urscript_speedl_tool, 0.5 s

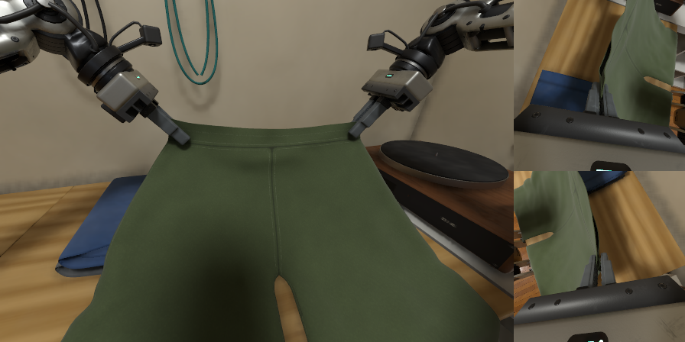R 205 116 397, -57 82 -1, -3 -2 100, 8. L -141 114 346, 57 79 22, 33 2 -94, 4. Base. Head -14 29. Camera 1090, 0 48 88, 100 0 0

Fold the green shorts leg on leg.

speedl(in_tool([-0.030, 0.091, 0.071, -0.16, -0.12, 0.00]), a=5) # right
rq_move(244) # right
speedl(in_tool([-0.018, -0.096, 0.052, 0.16, -0.08, 0.04]), a=5) # left
rq_move(243) # left
set_base([0.000, 0.000, 0.000])
set_head([0.00, 0.00])
